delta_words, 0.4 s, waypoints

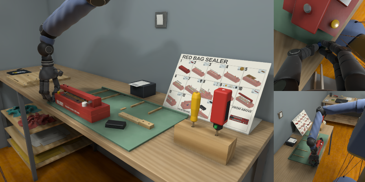R -467 375 1063, -1 100 0, -35 0 -94, 3, tips 0 -14 177, 15 14 179, -15 9 177. Camera 406, 0 30 95, 100 0 0

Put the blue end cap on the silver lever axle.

R up 7 close 3t500503499i500495499m500500500
